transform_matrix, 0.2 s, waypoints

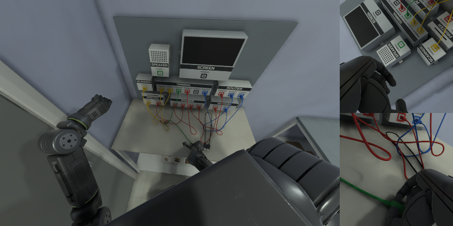R 328 -305 849, 40 8 -91, 19 -98 0, 1, tips 15 29 90, 16 48 92, 5 36 57, -8 34 52, -17 33 47. L 539 98 1265, 98 5 -18, -5 100 0, 14, tips 14 -21 90, 14 -58 91, 5 -37 62, -8 -34 55, -18 -33 50. Base. Head -25 52. Camera 119 -32 1602, 56 -26 -79, -42 -91 0
right matrix: 0.895 0.194 0.401 0.328 0.178 -0.981 0.077 -0.305 0.408 0.003 -0.913 0.849; gripper: 0.001; thumb: 0.015 0.029 0.090; index: 0.016 0.048 0.092; middle: 0.005 0.036 0.057; ring: -0.008 0.034 0.052; little: -0.017 0.033 0.047
left matrix: -0.176 -0.052 0.983 0.539 -0.011 0.999 0.051 0.098 -0.984 -0.002 -0.176 1.265; gripper: 0.014; thumb: 0.014 -0.021 0.090; index: 0.014 -0.058 0.091; middle: 0.005 -0.037 0.062; ring: -0.008 -0.034 0.055; little: -0.018 -0.033 0.050
base: 0.000 0.000 0.000
head: -0.434 0.908

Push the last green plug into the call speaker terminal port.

right matrix: 0.895 0.194 0.401 0.329 0.178 -0.981 0.077 -0.305 0.408 0.003 -0.913 0.848; gripper: 0.000; thumb: 0.017 0.045 0.080; index: 0.019 0.032 0.081; middle: 0.005 0.036 0.054; ring: -0.008 0.034 0.050; little: -0.017 0.033 0.046
left matrix: -0.177 -0.052 0.983 0.539 -0.011 0.999 0.051 0.097 -0.984 -0.002 -0.177 1.265; ring: -0.008 -0.035 0.054
